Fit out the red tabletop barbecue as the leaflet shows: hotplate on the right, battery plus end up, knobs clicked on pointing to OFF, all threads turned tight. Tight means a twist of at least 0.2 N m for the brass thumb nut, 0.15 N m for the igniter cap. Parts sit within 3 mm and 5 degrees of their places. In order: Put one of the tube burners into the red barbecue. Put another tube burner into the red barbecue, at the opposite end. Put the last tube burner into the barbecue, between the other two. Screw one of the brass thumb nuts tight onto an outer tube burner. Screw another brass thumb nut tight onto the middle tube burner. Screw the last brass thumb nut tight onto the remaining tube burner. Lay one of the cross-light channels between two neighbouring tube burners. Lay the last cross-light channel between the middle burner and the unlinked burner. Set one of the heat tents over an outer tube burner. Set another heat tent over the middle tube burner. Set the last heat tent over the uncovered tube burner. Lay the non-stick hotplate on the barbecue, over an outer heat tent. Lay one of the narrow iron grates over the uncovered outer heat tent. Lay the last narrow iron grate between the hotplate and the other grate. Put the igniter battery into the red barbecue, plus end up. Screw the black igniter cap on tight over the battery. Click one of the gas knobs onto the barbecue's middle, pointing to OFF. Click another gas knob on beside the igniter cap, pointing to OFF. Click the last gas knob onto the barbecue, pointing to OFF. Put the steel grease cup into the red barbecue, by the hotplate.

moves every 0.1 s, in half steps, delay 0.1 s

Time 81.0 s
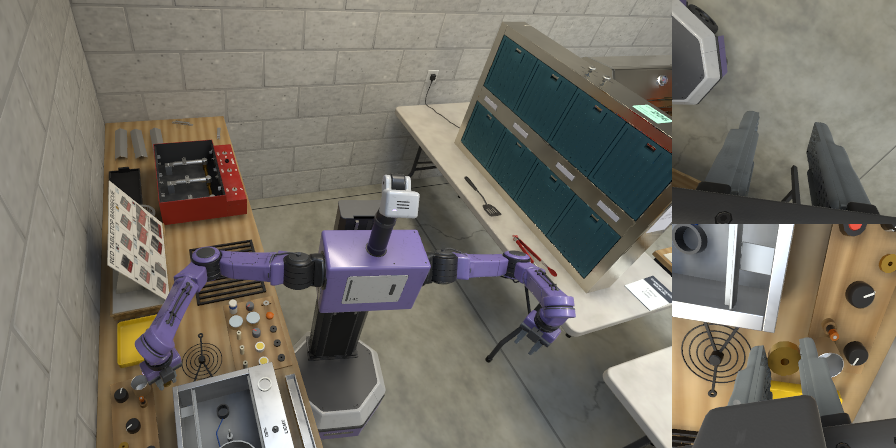C544 R423811387499600500428499431026e437773468 L694785418500600500568500426040e703770491

R558472505500416500500
R556472505500416500500
R556472503500416500500
R556472503500416500500
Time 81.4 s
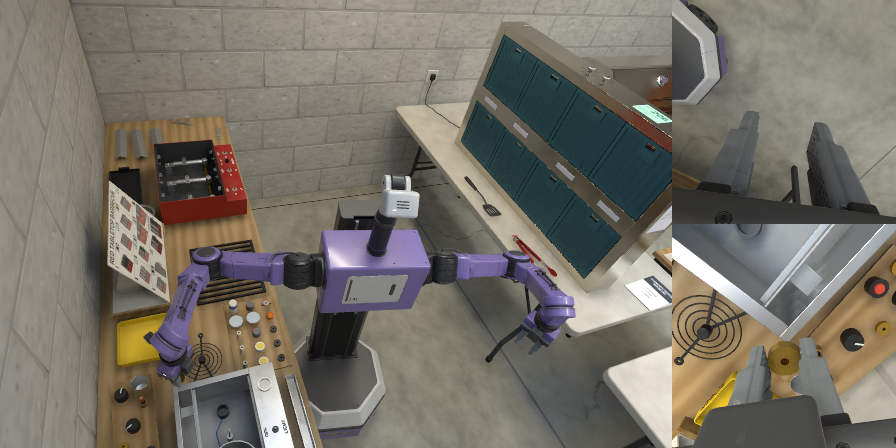C544 R433806388500600500471499404026e437774469 L693785419500600500568500426040e703770491

R558472503500416500500
R558470505502416500500
R556472505502416500500
R556472505502416500500
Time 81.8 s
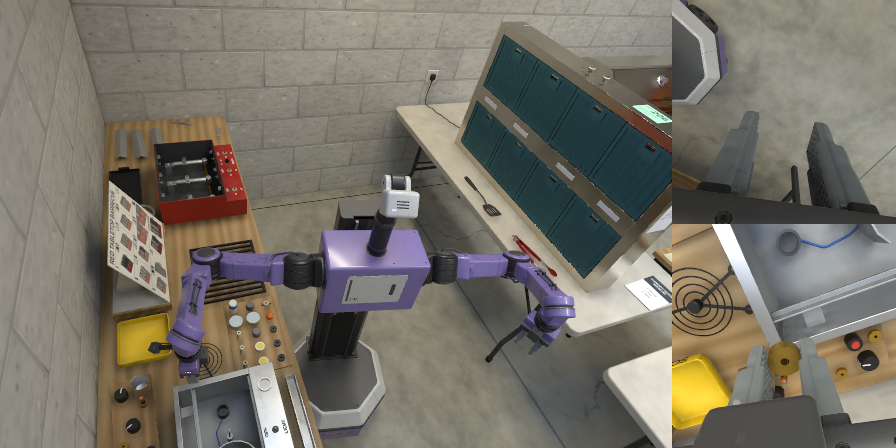C544 R443801389500600499521499402026e437774468 L693785418500600500568500426040e703770491

R556472505500416498500
R558472505500418498500
R556472505500418498500
R556472505500418500500
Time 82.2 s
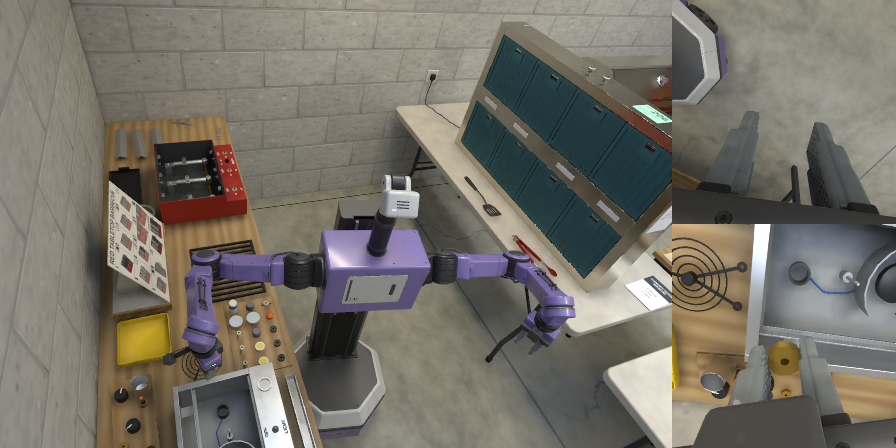C544 R453796390500600500566500425026e437773466 L694785418500600500568500426040e703770491

R550476505500424500500
R544482503500436500500
R530498503502458500500
R516508500500478500500
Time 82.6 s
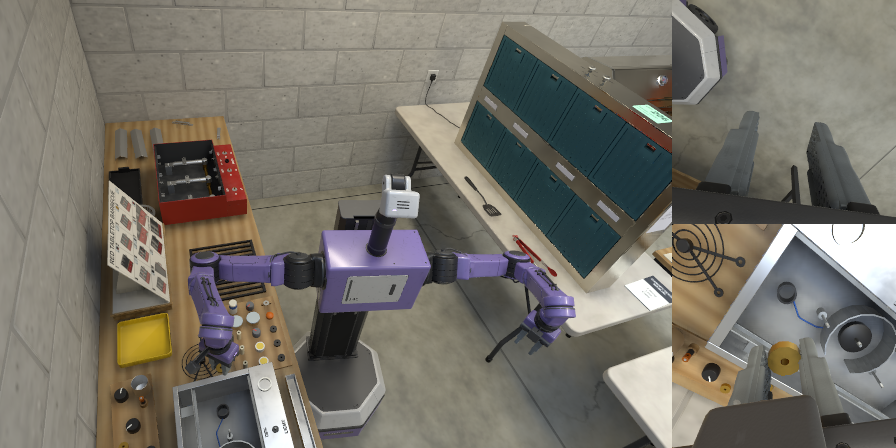C544 R462792391500600500593500463026e437772463 L694785418500600500568500426040e703770491

R506512500500492500500
hold
hold
hold
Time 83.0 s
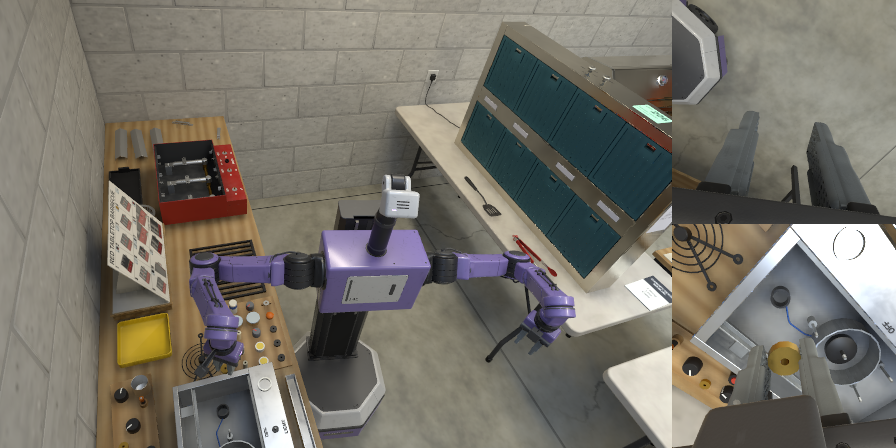C544 R464793391500600500596500472026e437773462 L693785418500600500568500426040e703771491

hold
B494500496
B483500488
B470501478
R496496510 L498496508 B458501468
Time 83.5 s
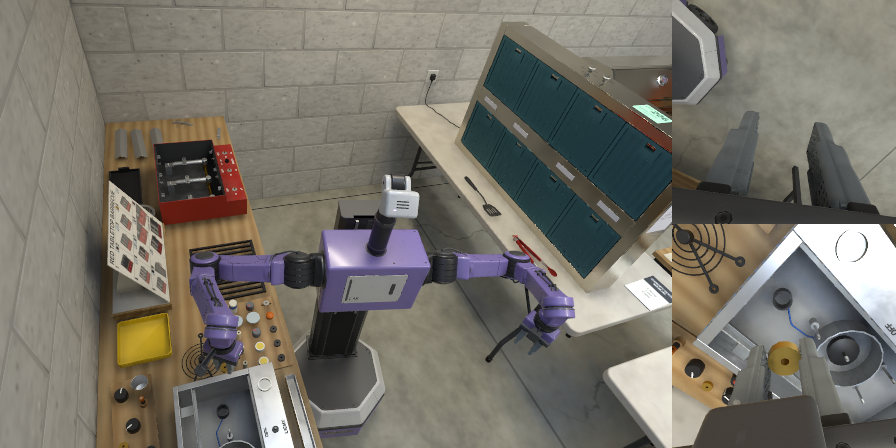C544 R463793393500600501596500471026e437773466 L693785419500600500567500426040e703771493

B448502461
R498498506 B440502456
B434503451
L500500500 B430503450
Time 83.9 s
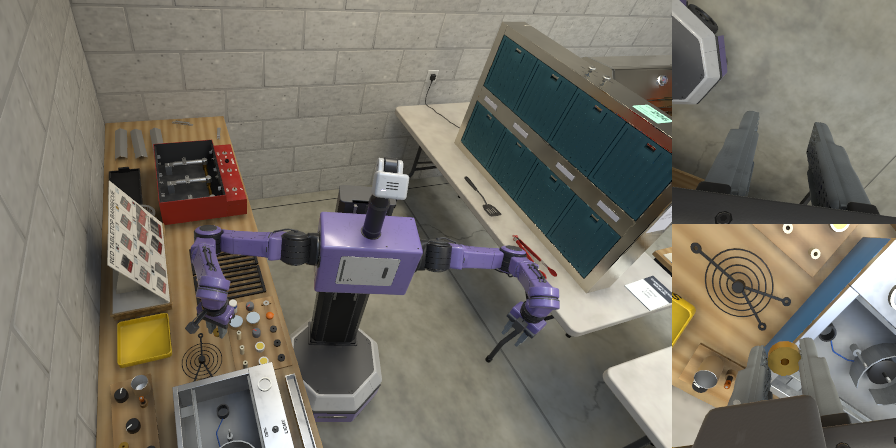C544 R452793424500600500592500462026e433773499 L683785427500600500559500419040e701770498

B428504449
B430503451
B433503453
B440502459
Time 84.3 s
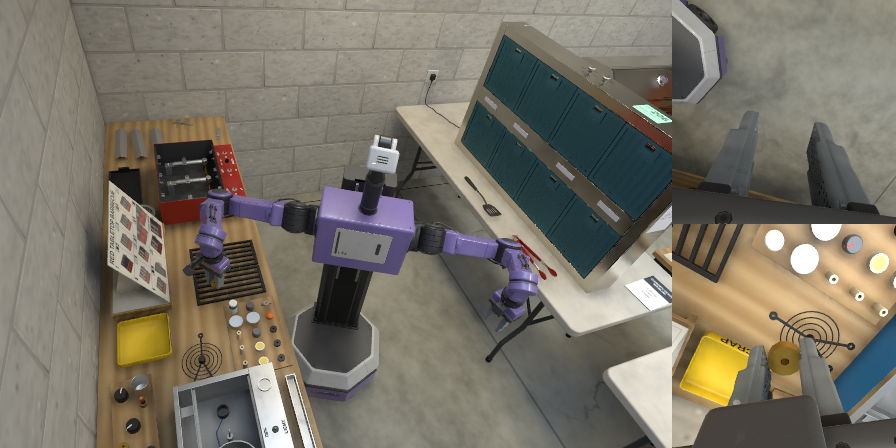C544 R442793470500600500586500449026e435773546 L672785439500600500547500412040e699770507

L502502498 B448502463
B459502471
B471501479
B484501490
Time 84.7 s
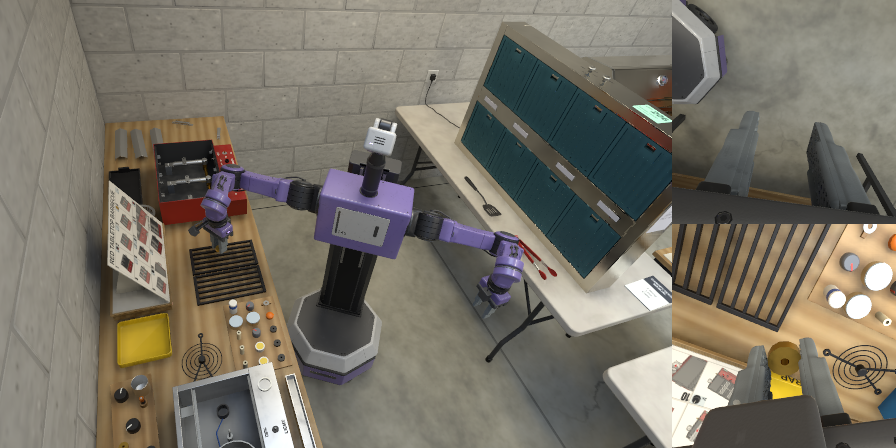C544 R440793505500600499580500440026e440773581 L665785450500600499537500407040e699770515

R500502492 L502502494
L502504494
hold
hold
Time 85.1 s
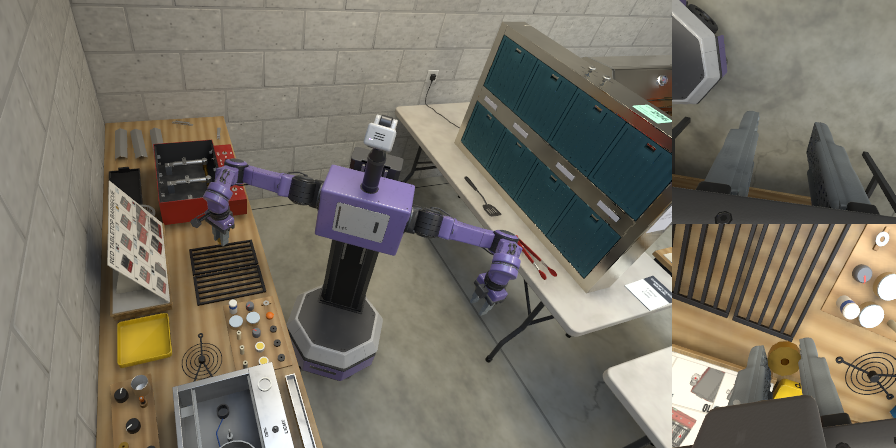C544 R440793510500600500579500439026e441773587 L664785452500600500536500407040e699770517

hold
L500498502
hold
hold
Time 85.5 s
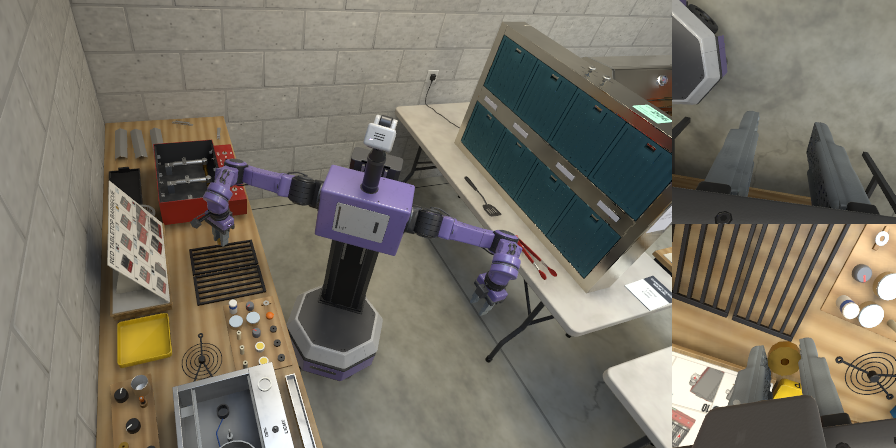C544 R440793511500600500579500439026e441773587 L664785452500600500536500407040e699771517

hold
hold
R494490508500502500500
R486484518500508500500
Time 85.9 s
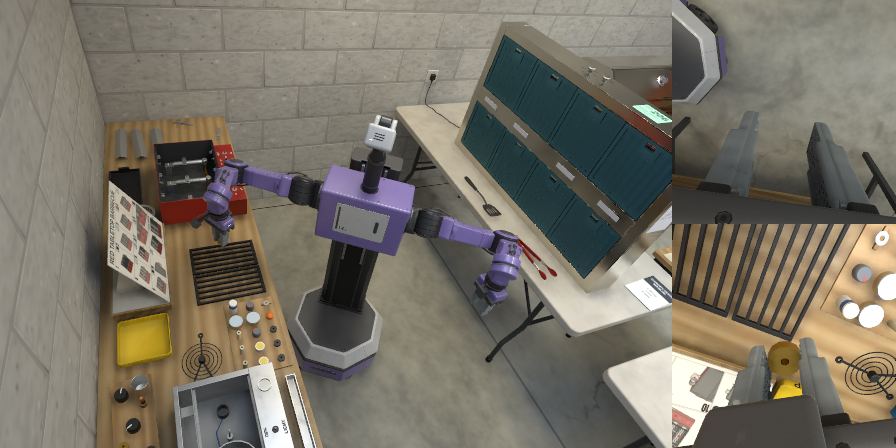C544 R440793510500600500579500439026e441773587 L664785452500600500536500407040e699770516

R465486545500518500500e515494536
R444496573500530500500e529492561
R426504594500538500500e542488583
R419504602500542500500e546484579
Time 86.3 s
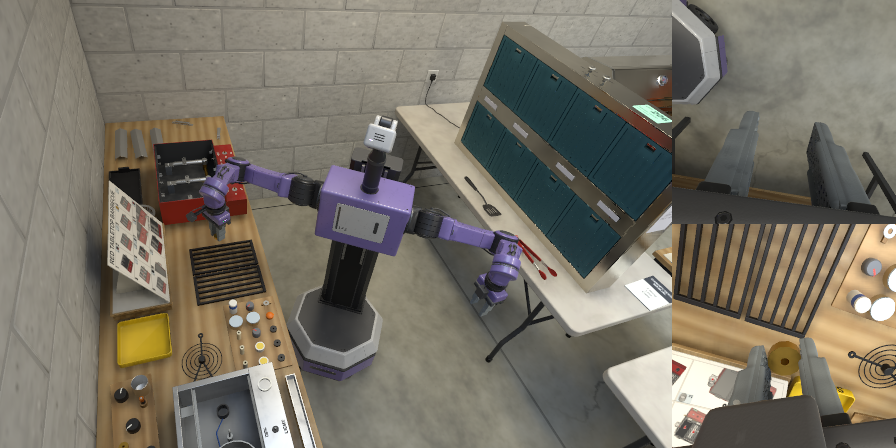C544 R435791516500600500573500432026e443772592 L664785452500600500536500407040e699771516

R417506604500542500500e548478575
R417506602502542500500e546480565
R417506602502542502500e543480555
R417504602502542502500e537484543
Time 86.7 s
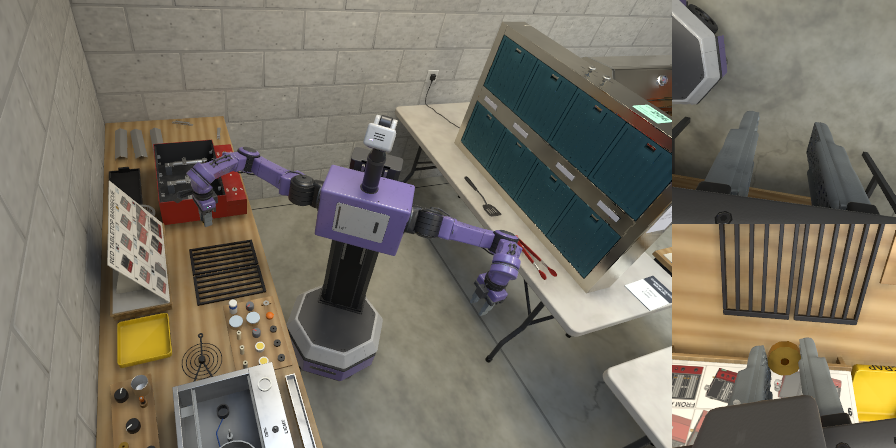C544 R421792534500600499554499416026e452770605 L664785452500600500536500407040e699771516

R417506604500542502500
R417506604500542500500
R417508604500542500500
R417508602502542500500
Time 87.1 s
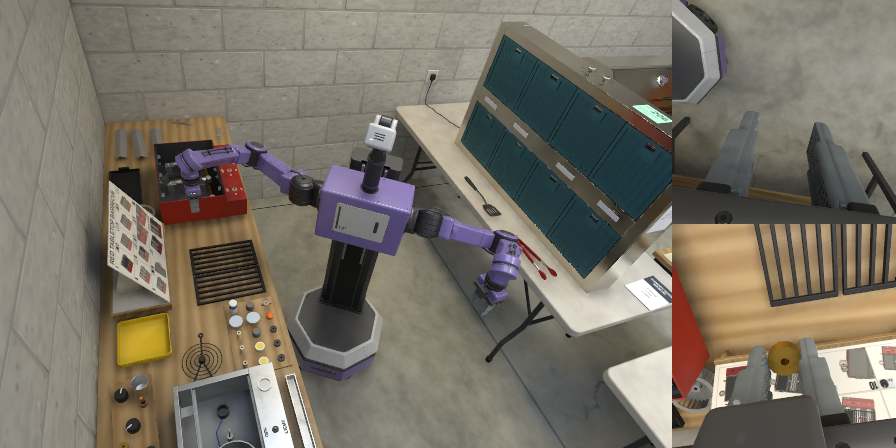C544 R406793552500600499531499405026e457768612 L664785452500600500536500407040e699770517

R417508602502542502500e506494506
R417508602502542502500e498490500
R417508604500542502500
R417508602500542502500
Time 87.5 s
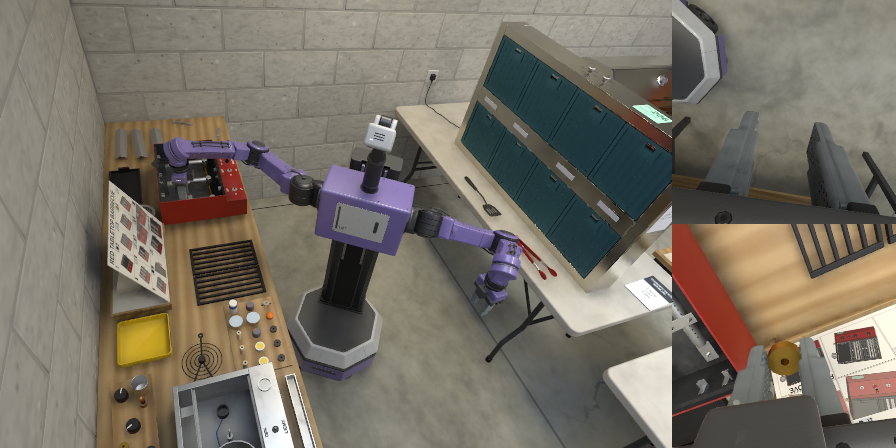C544 R392794570500600500506500400026e458767613 L664785452500600500536500407040e699770517

R415508602500542502500
R416508600502542502500
R416506600502542502500
R420510596502542502500
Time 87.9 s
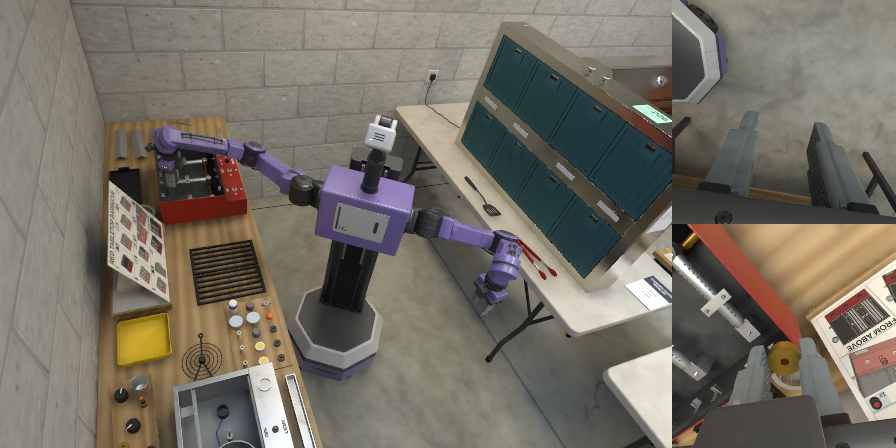C544 R377796588500600499481499402026e454767609 L664785452500600500536500407040e699771516

R434524580502534502500
R451540559502526500500
R471542533
R486532514502506502500
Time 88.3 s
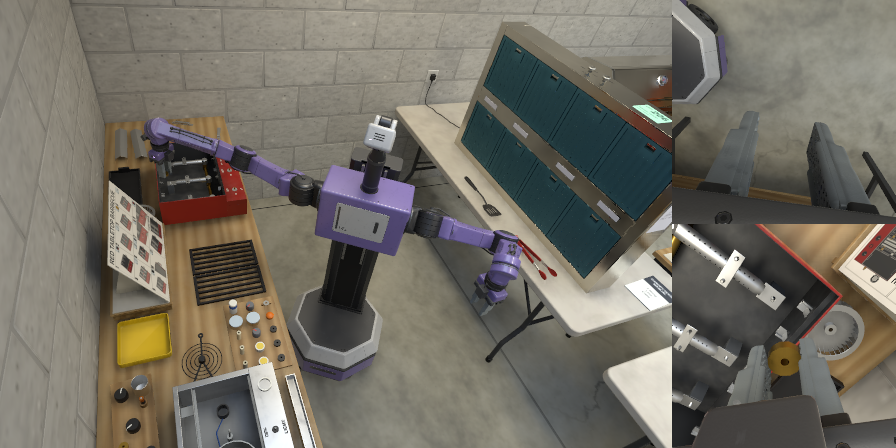C544 R366799603500600499460499408026e447765598 L664785452500600500536500407040e699771516

R496518502
hold
hold
hold
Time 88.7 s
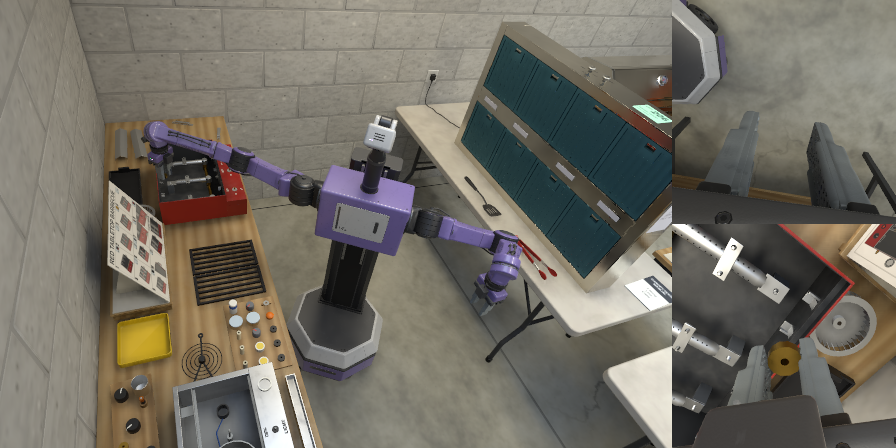C544 R364803605499600500458500409026e446766597 L664785452500600500536500407040e699771516

hold
hold
R502514500
R506534500
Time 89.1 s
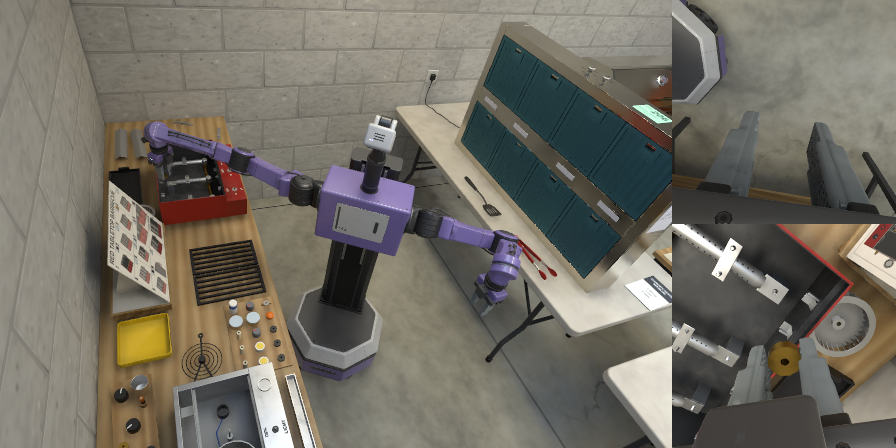C544 R364804605499600500458500409026e446766597 L664785452500600500536500407040e699771516

R514568502
R520594504e529548539
R520606504e527552533
R516598502
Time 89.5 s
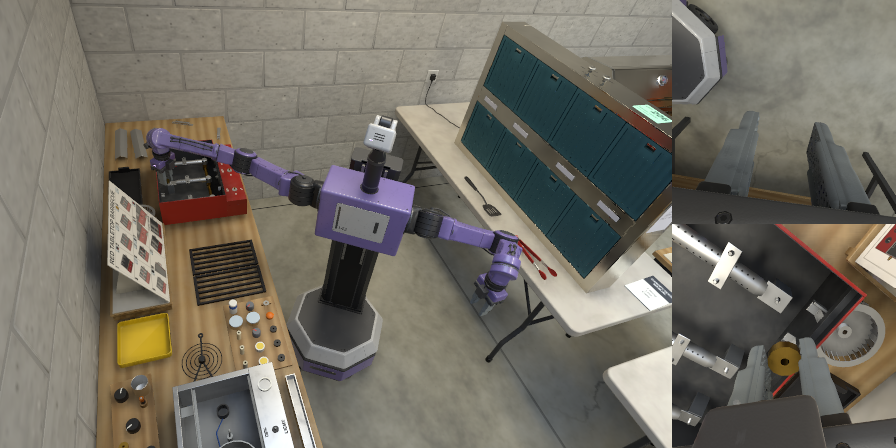C544 R366813605499600501458500409026e449771602 L664785452500600500536500407040e699770516

R508572500
R504544500
hold
R502506500
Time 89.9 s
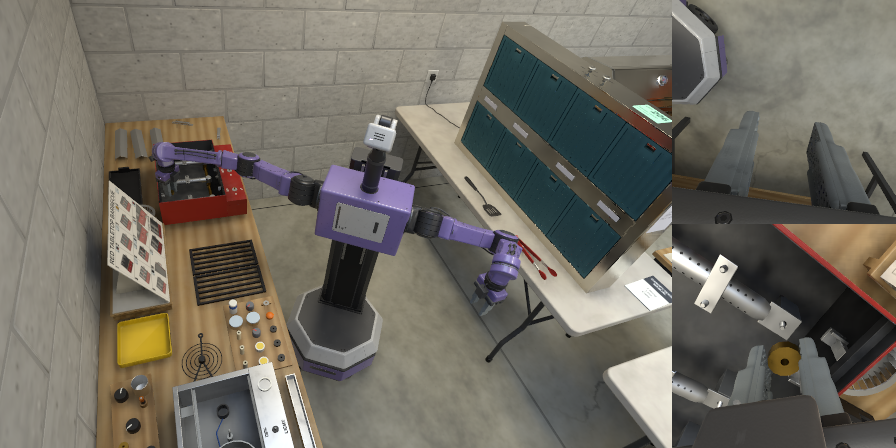C544 R367827605500600500458500409026e452777604 L664785452500600500536500407040e699770516

hold
hold
hold
R500512502
R500528504
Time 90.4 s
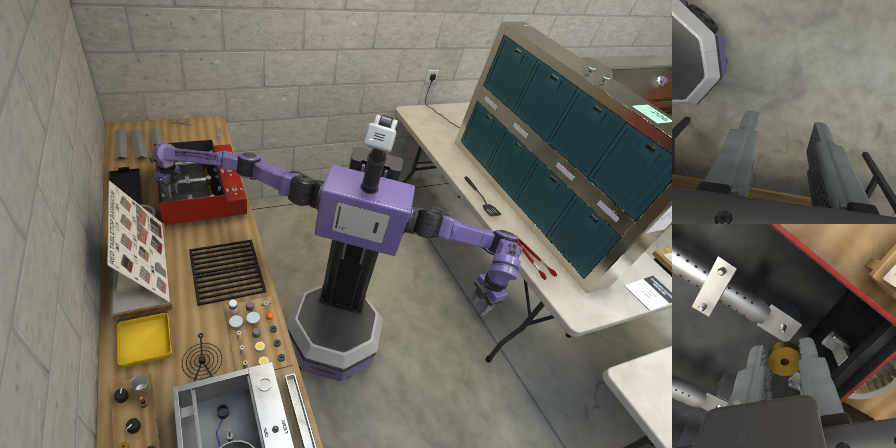C544 R368828605499600500458500409026e452777605 L664785452500600500536500407040e699770516

R500544504
R500552502
R500544500
R500534500
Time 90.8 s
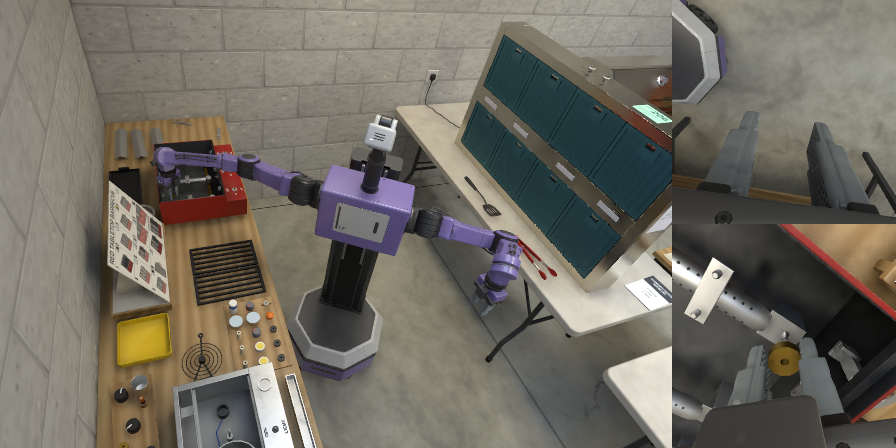C544 R368835606500600500458500409026e452779604 L664785452500600500536500407040e699770516

R500520500
R500516500
hold
hold
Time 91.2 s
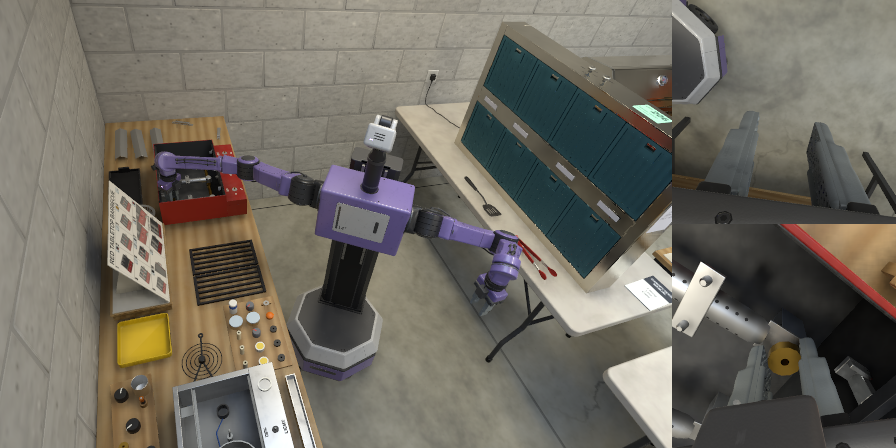C544 R368839606499600500458500409026e452780603 L664785452500600500536500407040e699770516

hold
R500502502500544500500e500504500
R500502500500586500500
R500502500500622500500
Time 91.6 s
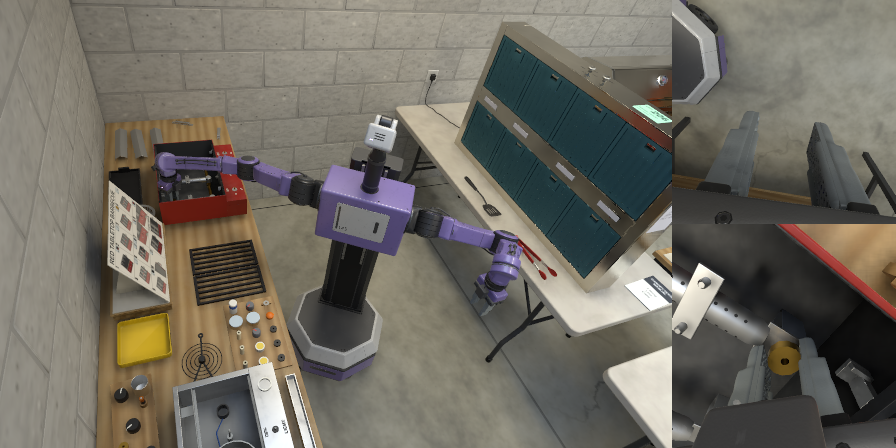C544 R368840606499600500454500411026e452780603 L664785452500600500536500407040e699770516

R500502500500628500500e498490502
R500502502498630500500
R500502502498628500500
R500502502498630500500e498490502
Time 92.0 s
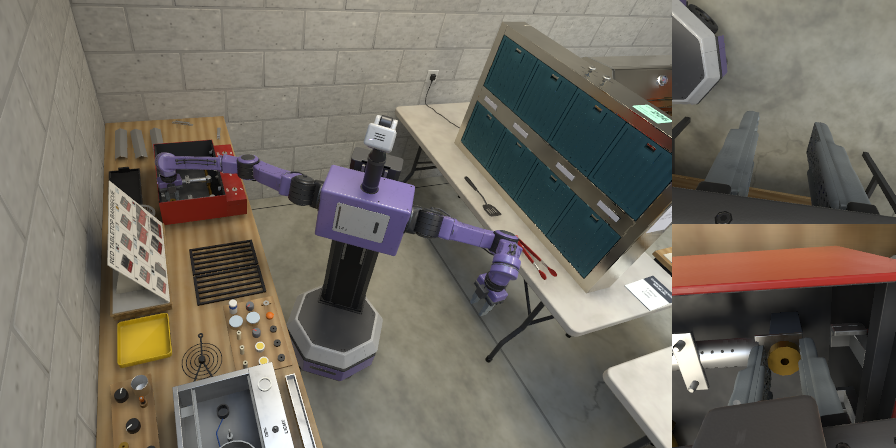C544 R368840606499600500406499465026e452779604 L664785452500600500536500407040e699770516

R500502500500628498500
R500500500500628498500
R500502500500630500500e496492500
R500502500498630500500
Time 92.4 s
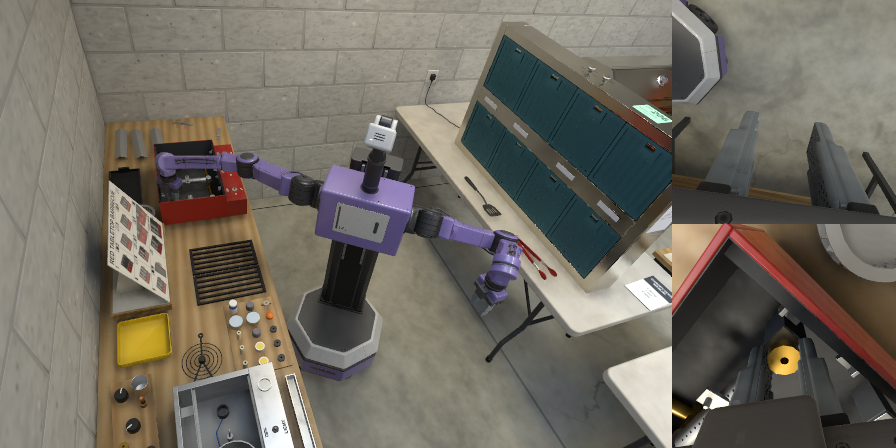C544 R368840606500600500409500540025e451777604 L664785452500600500536500407040e699770516

R500502500498630500500
R500502500498628500500
R500502500500628500500
R500502500500628500500e496488500
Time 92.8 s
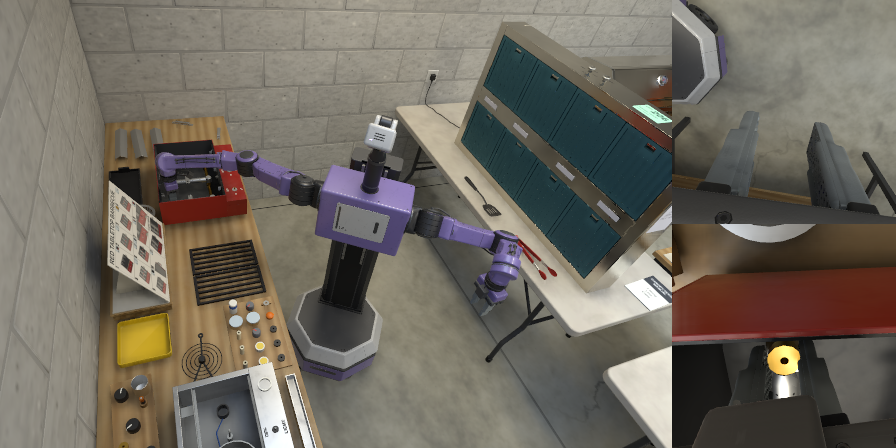C544 R368840606500600500463500593025e451774604 L664785452500600500536500407040e699770516

R500500500500628500500
R500500500498628500500
R500500500498630500500e500486500
R500500500500630500500
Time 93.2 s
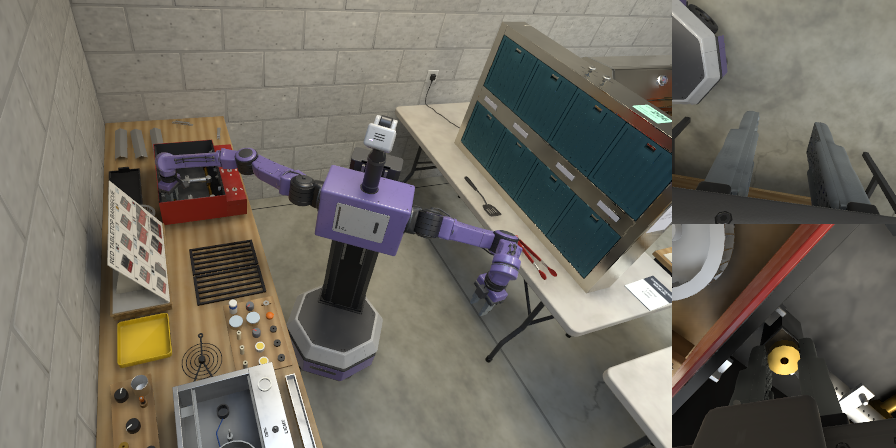C544 R368840606500600500538500592025e451772604 L664785452500600500536500407040e699770516

R500500500500630500500
R500502500500628500500e498486496
R500502500500628500500
R500502500500628500500
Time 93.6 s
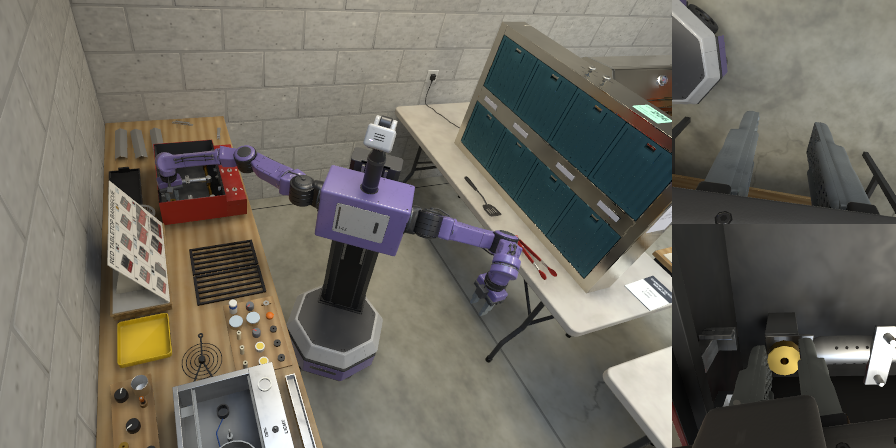C544 R368840606500600500592500539025e450769604 L664785452500600500536500407040e699771516

R500502500498628500500
R500502500500628500500e498486498
R500502500500622500500
R500502500500588500500
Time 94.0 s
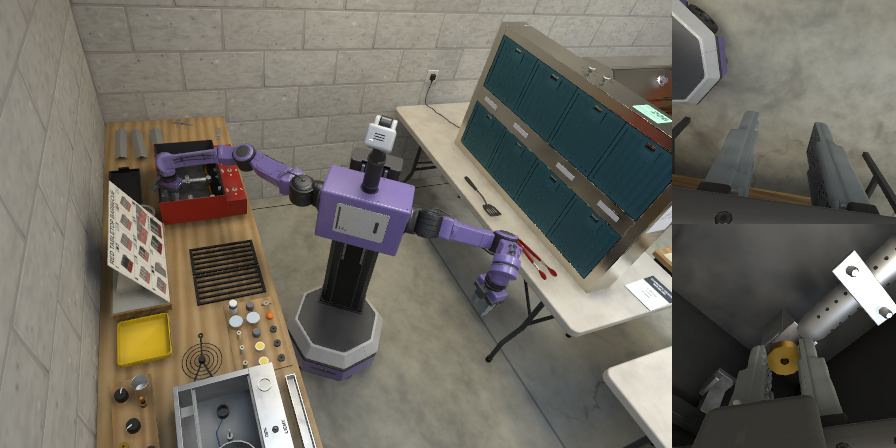C544 R368840606500600500593500464025e449766603 L664785452500600500536500407040e699770516

hold
hold
hold
hold
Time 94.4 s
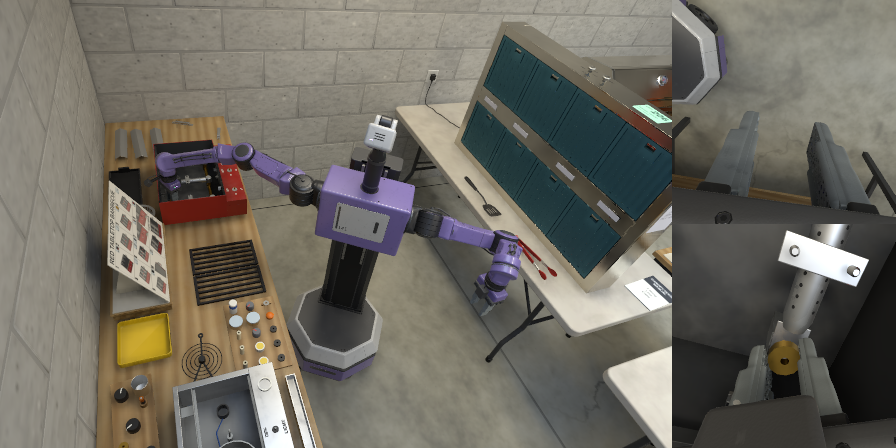C544 R368840606500600500573500431025e449765602 L664785452500600500536500407040e699770516

R500502500500500500510
R500502500500500500507
hold
hold
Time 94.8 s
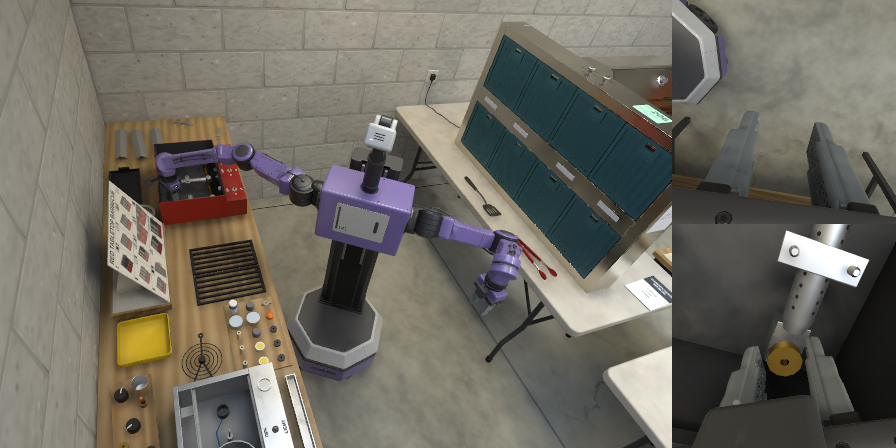C544 R368840606500600500573500431031e449765602 L664785452500600500536500407040e699770516

R500498500500492500500
R500496500500478500500
R498496500500450500500
R498498500500414500500
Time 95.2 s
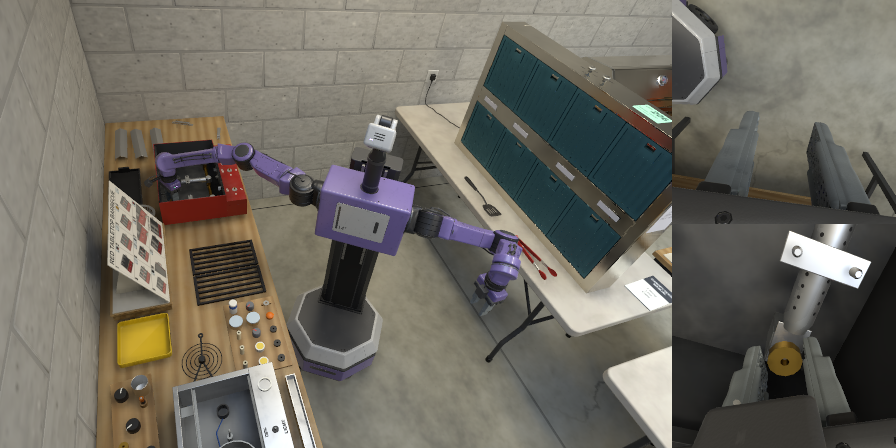C544 R368840606500600500576500435032e449765602 L664785452500600500536500407040e699770516

R500500500500386500500e502520504
R500500500500370500500
R500500500500366500500
R500500502500366500500
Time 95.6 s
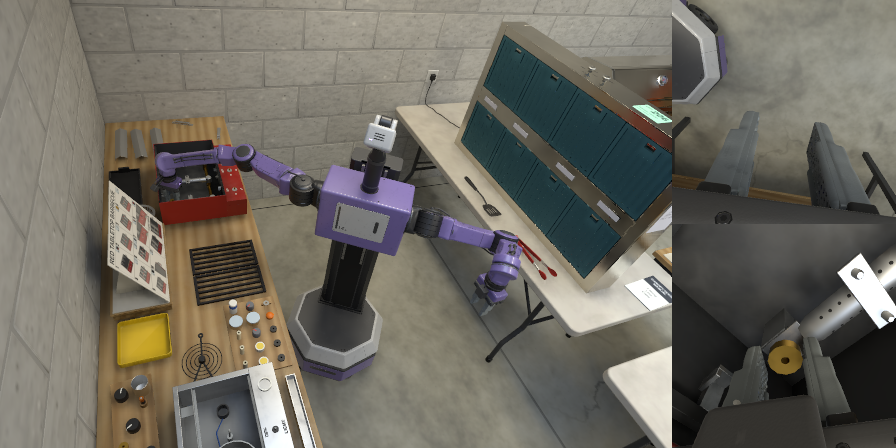C544 R367840606500600500599500488032e450767603 L664785452500600500536500407040e699770516

R500500500500366500500e506520504
R500500500500366500500
R500500500500366500500
R502500502500366500500
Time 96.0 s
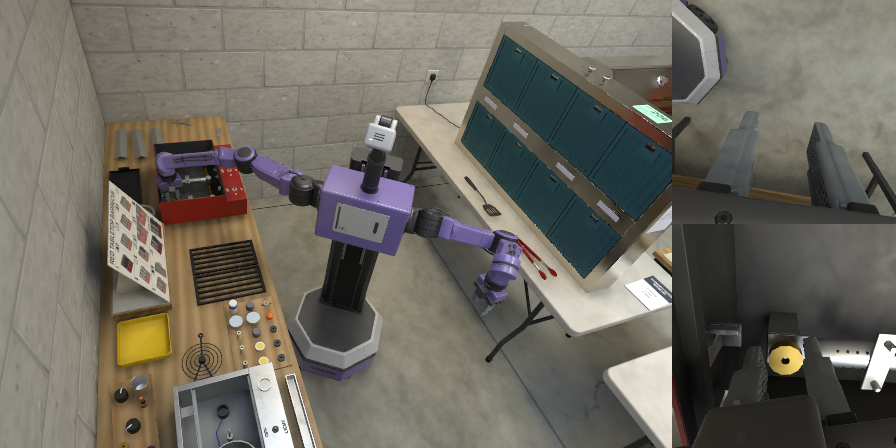C544 R367840606500600500577500563032e450770604 L664785452500600500536500407040e699770516

R500500500500366500500e504518500
R500500500500366500500
R500500498500366500500
R500500500502366500500
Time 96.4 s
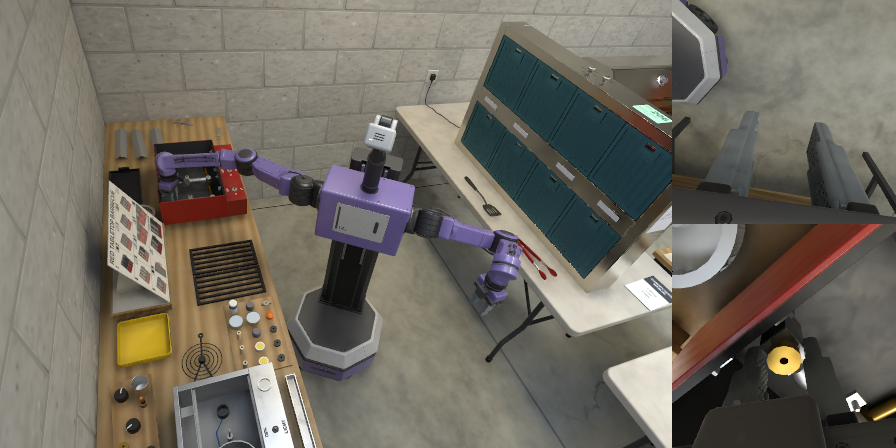C544 R367840606500600499508501600032e451773604 L664785452500600500536500407040e699770516

R500500500500366502500e504516502
R500500500500366502500
R500500500500366500500
R500500500502366500500e502516498
